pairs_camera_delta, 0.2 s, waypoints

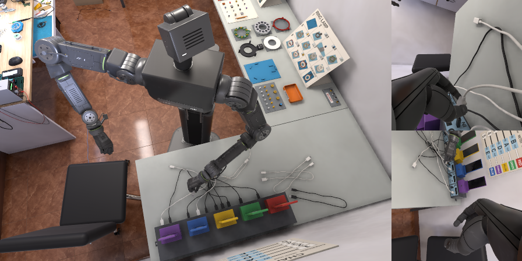R -442 100 1112, -26 65 71, 77 59 -25, 15, tips 13 20 105, 13 59 105, 6 37 62, -8 34 55, -18 33 50. L -14 328 1214, -3 85 53, 100 5 -3, 6, tips 13 -26 104, 13 -50 105, 6 -38 53, -9 -36 47, -19 -35 43. Base. Camera 2103, -1 -38 -93

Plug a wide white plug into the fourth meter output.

R: position x=+0 y=+0 z=+0 thumb thumb_x=+0 thumb_y=+0 thumb_z=+0 index index_x=+0 index_y=+0 index_z=+0 middle middle_x=+0 middle_y=+0 middle_z=-1 ring ring_x=+0 ring_y=+0 ring_z=+0 little little_x=+0 little_y=+0 little_z=-1 | L: position x=-53 y=+43 z=-11 rotation rx=-0.2 ry=-2.8 rz=-7.0 grip=-6 thumb thumb_x=+1 thumb_y=-12 thumb_z=-4 index index_x=+2 index_y=+12 index_z=-4 middle middle_x=+0 middle_y=+0 middle_z=+0 ring ring_x=+0 ring_y=+0 ring_z=+0 little little_x=+0 little_y=+0 little_z=+0 | base forward=+0 left=+0 turn_left=+0.0
